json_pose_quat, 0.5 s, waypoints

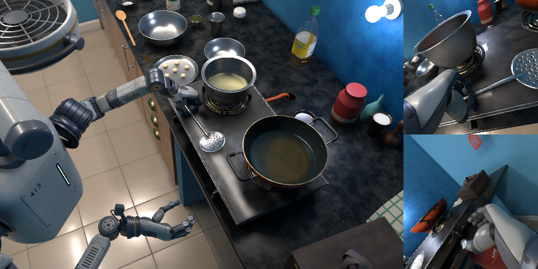R 383 150 75, 41 90 -15, 91 -41 -1, 45, tips 15 17 125, 21 77 125, 4 77 125, -13 77 121, -28 79 109. L 261 523 68, 14 -10 -98, -56 -83 1, 1, tips 17 -34 107, 20 -53 108, 6 -45 62, -10 -43 56, -22 -42 51. Camera 578 -249 1049, -20 57 -80, 94 35 1
{"right": {"position": [0.383, 0.150, 0.075], "rotation": [0.357, -0.641, -0.408, -0.544], "gripper": 0.045, "thumb": [0.015, 0.017, 0.125], "index": [0.021, 0.077, 0.125], "middle": [0.004, 0.077, 0.125], "ring": [-0.013, 0.077, 0.121], "little": [-0.028, 0.079, 0.109]}, "left": {"position": [0.261, 0.523, 0.068], "rotation": [0.028, 0.952, -0.292, 0.083], "gripper": 0.001, "thumb": [0.017, -0.034, 0.107], "index": [0.020, -0.053, 0.108], "middle": [0.006, -0.045, 0.062], "ring": [-0.010, -0.043, 0.056], "little": [-0.022, -0.042, 0.051]}}

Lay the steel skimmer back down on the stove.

{"right": {"rotation": [0.357, -0.640, -0.408, -0.545], "middle": [0.004, 0.078, 0.126], "ring": [-0.013, 0.078, 0.121], "little": [-0.027, 0.079, 0.109]}, "left": {"position": [0.261, 0.523, 0.067], "rotation": [0.028, 0.952, -0.293, 0.082], "gripper": 0.015, "thumb": [0.016, -0.022, 0.107], "index": [0.019, -0.070, 0.108], "middle": [0.006, -0.044, 0.067], "ring": [-0.010, -0.041, 0.060], "little": [-0.022, -0.041, 0.055]}}
